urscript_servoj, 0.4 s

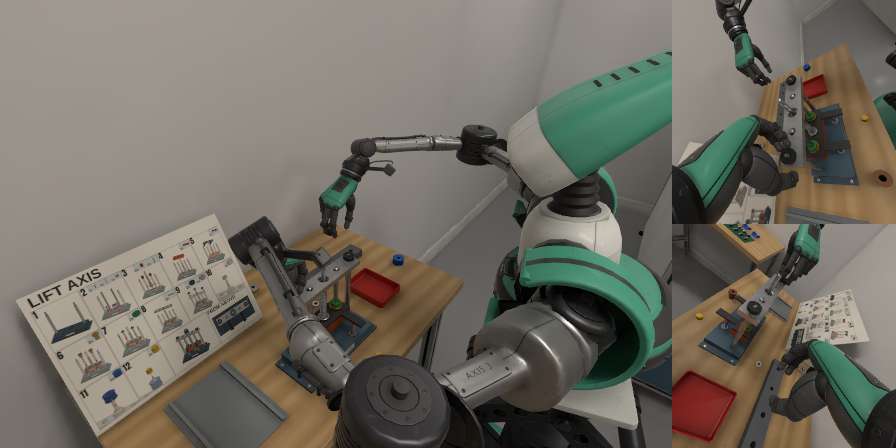R joints 105 47 -92 92 114 -61 -35, 542 -102 964, 0 -1 -100, 26 96 -1, 40, tips 15 19 124, 23 74 125, 7 74 125, -9 40 66, -21 39 59. L joints 113 64 -99 101 121 -65 -46, 500 198 981, 1 1 -100, -23 97 1, 37, tips 15 -20 125, 24 -72 125, 7 -73 125, -10 -40 63, -21 -39 59. Torso joints 212. Base. Camera 160 678 1498, 39 -77 -51, -89 -46 1
servoj([1.8314, 0.8251, -1.6084, 1.6054, 1.9868, -1.0564, -0.6128]) # right
rq_move(148) # right
set_thumb([0.015, 0.019, 0.124]) # right
set_index([0.023, 0.074, 0.125]) # right
set_middle([0.007, 0.074, 0.125]) # right
set_ring([-0.009, 0.040, 0.066]) # right
set_little([-0.021, 0.039, 0.059]) # right
servoj([1.9800, 1.1169, -1.7296, 1.7571, 2.1198, -1.1310, -0.8019]) # left
rq_move(157) # left
set_thumb([0.015, -0.020, 0.125]) # left
set_index([0.024, -0.072, 0.125]) # left
set_middle([0.007, -0.073, 0.125]) # left
set_ring([-0.010, -0.040, 0.063]) # left
set_little([-0.021, -0.039, 0.059]) # left
set_torso([0.212])
set_base([0.000, 0.000, 0.0000])

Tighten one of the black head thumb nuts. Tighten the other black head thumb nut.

servoj([1.8315, 0.8252, -1.6088, 1.6068, 1.9861, -1.0566, -0.6126]) # right
set_thumb([0.015, 0.018, 0.124]) # right
set_index([0.024, 0.075, 0.125]) # right
set_middle([0.006, 0.075, 0.125]) # right
set_ring([-0.010, 0.040, 0.065]) # right
servoj([2.0408, 1.1685, -1.7879, 1.8530, 2.0142, -1.0245, -0.5499]) # left
rq_move(158) # left
set_thumb([0.015, -0.021, 0.125]) # left
set_index([0.024, -0.072, 0.126]) # left
set_ring([-0.010, -0.040, 0.066]) # left
set_base([0.000, 0.000, -0.0001])
